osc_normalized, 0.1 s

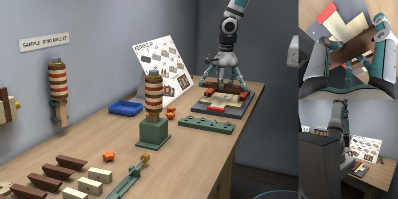R 406 137 939, 0 0 -100, 2 -100 0, 43, tips 0 -31 145, 92 -32 143, 15 25 145, -16 25 145, -99 -34 140. Base. Camera 128 1429 1309, 42 -85 -32, -90 -44 -1

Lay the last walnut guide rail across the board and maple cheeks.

[-0.001, 0.001, -0.021, -0.005, -0.002, -0.003, 0.64, 0.000, -0.003, 0.006, 0.000, 0.000, 0.000, 0.007, 0.000, 0.006, -0.007, 0.000, 0.006, 0.000, 0.000, 0.000, 0.000, 0.000, 0.000]
